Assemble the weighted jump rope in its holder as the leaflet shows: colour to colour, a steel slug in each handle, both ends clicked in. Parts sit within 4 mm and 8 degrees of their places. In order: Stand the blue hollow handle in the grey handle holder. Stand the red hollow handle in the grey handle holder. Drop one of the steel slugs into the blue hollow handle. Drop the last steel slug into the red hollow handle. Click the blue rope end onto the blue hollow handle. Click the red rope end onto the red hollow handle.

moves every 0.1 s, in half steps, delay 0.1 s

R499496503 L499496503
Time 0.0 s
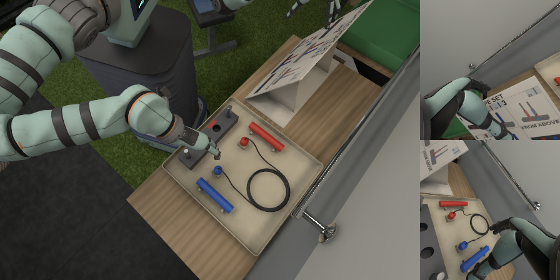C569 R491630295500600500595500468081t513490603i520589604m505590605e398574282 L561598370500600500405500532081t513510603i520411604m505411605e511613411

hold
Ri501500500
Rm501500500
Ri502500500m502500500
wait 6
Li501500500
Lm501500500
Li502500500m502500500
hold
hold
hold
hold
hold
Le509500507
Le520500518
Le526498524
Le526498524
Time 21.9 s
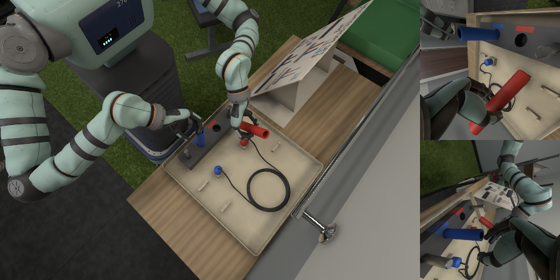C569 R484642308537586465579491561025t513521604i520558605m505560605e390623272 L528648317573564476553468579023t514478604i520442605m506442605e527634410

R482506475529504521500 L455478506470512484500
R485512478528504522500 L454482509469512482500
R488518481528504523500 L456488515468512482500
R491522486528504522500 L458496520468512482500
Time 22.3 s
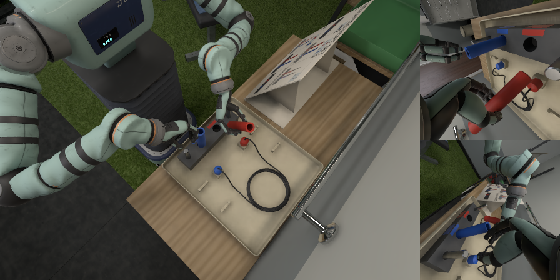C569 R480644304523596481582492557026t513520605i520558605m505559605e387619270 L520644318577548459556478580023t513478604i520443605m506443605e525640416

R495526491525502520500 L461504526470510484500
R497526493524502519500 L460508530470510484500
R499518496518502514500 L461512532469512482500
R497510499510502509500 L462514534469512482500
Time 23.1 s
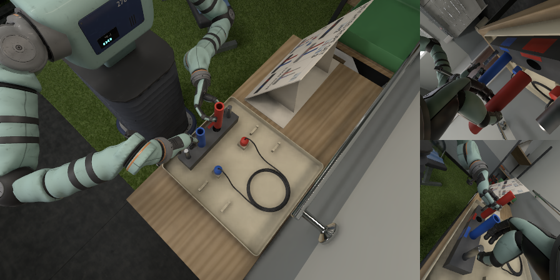C569 R479652302505600503585494553026t513520605i520558605m505559605e388619270 L503647330575503434567499575023t513478604i520443605m506443605e508656444

L492504507t501492499m499504499
hold
hold
hold
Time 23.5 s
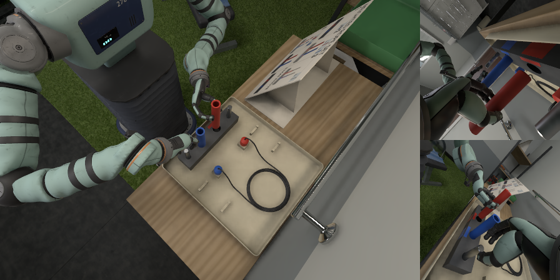C569 R479652302505600503585494553026t513520605i520558605m505559605e388619270 L502648330574500432568500574023t513478605i520443605m505443605e506657446

hold
hold
L500498500
L502498499
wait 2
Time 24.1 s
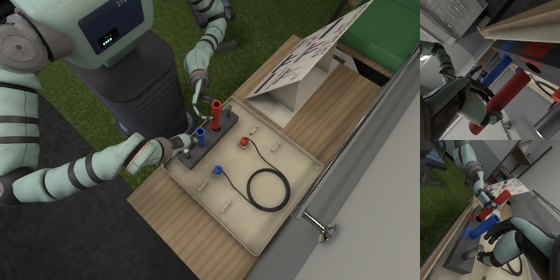C569 R479652302505600503585494553026t513520605i520558605m505559605e388619270 L502648330574500433567500574023t513478605i520443605m505443605e506657446

hold
R498504501 L501500502
R498512501 L501502502
R499518503 L502506499503500501500
R501522502t500504500i500497500m500498500 L502510499
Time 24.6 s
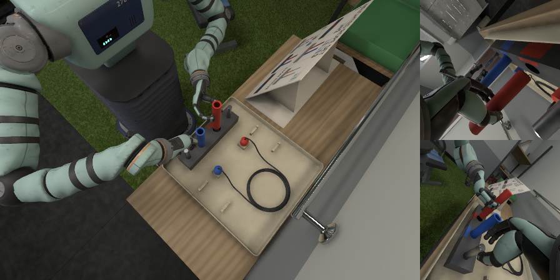C569 R478653302505600503585494553026t513520605i520558605m505559605e388620270 L502648330574500432568500574023t513478605i520443605m505443605e506657446

R501520502t500506500i500495500m500496500 L501514502503500501500
R499512503i500495500 L501518502
Rt500506500i500495500m500496501 L498522501
Rt500505500i500495500m500496501 L498526501
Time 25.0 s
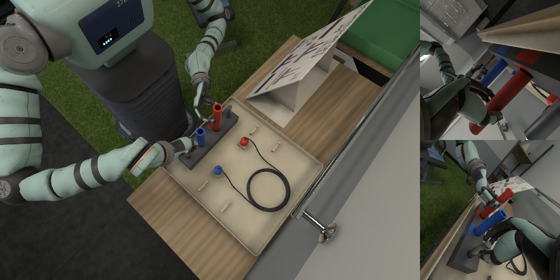C569 R479658302505600503585494553016t513526605i520553605m505555605e387622271 L503653330574502433568499574023t513478605i520443605m505443605e505658446

Rt500505500i500494500m500495500 L499528503
Rt500501500i499497500m500494500 L499530503t500494499i500502500m500503499
Rt500505498i499498499m500498499 L499524503t500498500i500501500m500501500
Rt501510497i499497499m500497498 L499514503t500501500i500499500m500499500
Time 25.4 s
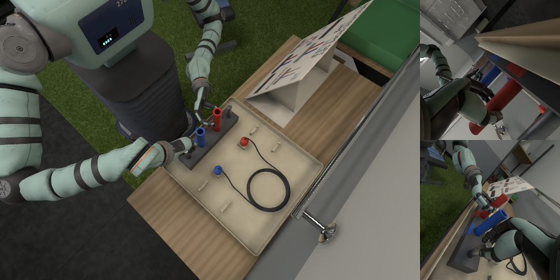C569 R479658302505600503585494553011t512527605i520549606m506551606e387622271 L503660330574502433567499574024t513479605i520442605m505442605e500660448

Rt501511496i499497498 Lt500501500i500499500m500499500
Rt501511497i499495499m500495498 L500498500t500502500i500498500m500498500
Rt501509497i499495498 Lt500502500i500497500m500497500
Lt500506500i500494500m500494500
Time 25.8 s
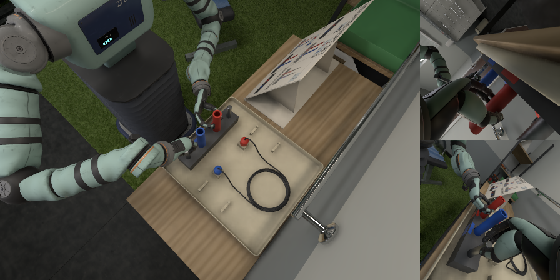C569 R479658302505600503585494553009t513529605i520550606m506552606e387622271 L503661330574502433568499574028t513481605i520440605m505441605e499660448

R499484503 L499492503501500504500i500496500m500496500
R499468503 L499484503505498509500
R501444502 L501472502511496517500m500499500
R501422504 L500464500516496524500
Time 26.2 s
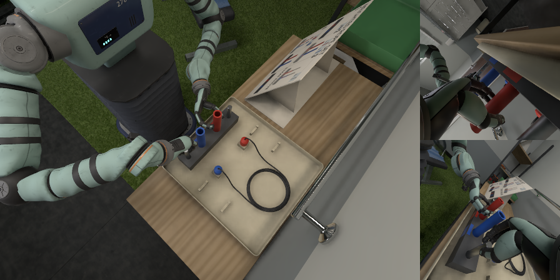C569 R479654302505600503585494553009t513529605i520549605m506552606e388619270 L503659330574508434567500575037t513486605i520436605m505436605e504658446

R505410509 L500460500517496528500
R509406514 L498458501518496530500
R513406517 L500456500520496529500
R516412520 L500456500520498531500
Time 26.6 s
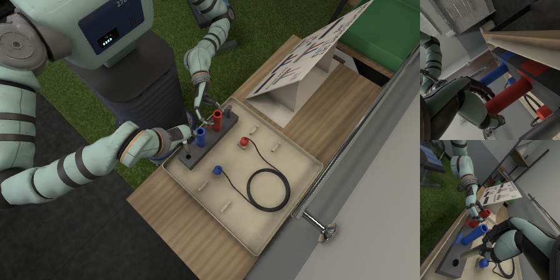C569 R480635304505600503585494553009t513529605i520549605m506552606e393607267 L503652330572532438564504577038t513486605i520436605m505435605e513653439

R517426521 L500458500520496531500
R517440521 L500458500520496531500e533470453
R517460521 L503460501518496531500e535466459
R518476523 L507466506518496530500t500496499i500503500m500503500e532466466
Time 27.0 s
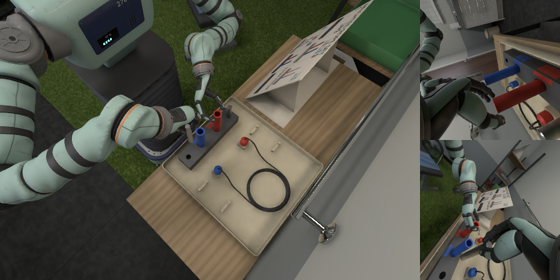C569 R484622307504600503585495553009t513529605i520549605m506552606e398600266 L503645330565553446561506579038t513486605i520436605m505435605e518649432

R518490523 L511476511520496529500t500493499i500505500m500505500
R517496521 L514484514520496531500t500494500i500505500
R513498518 L518492519518496531500t500499500i500501500m500501500
R510498515 L522498524518496531500t500495499i499503499m500502499
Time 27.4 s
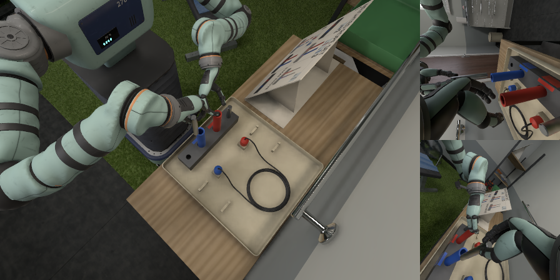C569 R488619312504600503585495553009t513529605i520549605m506552606e405599268 L506640332550576458556508582028t513480604i520441605m505440605e526640427

R506498510 L525502525520496531500t499500500i500501500m500501500
R502498506 L524504523520496529500t500496500i500503500m500502500
R500496504 L523508521520496529500t500494499i500503500m500503500
R499496503 L520512518520496531500t500499500i500501500m501500500e509486512
